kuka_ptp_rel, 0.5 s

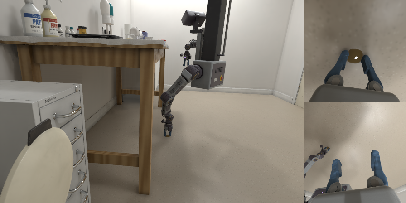R joints 155 -13 -44 89 -72 -62 31, 380 -277 612, 0 0 -100, 0 -100 0, 72. L joints 32 33 86 73 32 32 82, 244 190 15, 6 -4 -100, -51 -86 0, 32. Torso joints 11. Base. Camera -626 1457 765, 62 -74 -28, -76 -65 3

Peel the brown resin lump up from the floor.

L: GRIP(27.1)
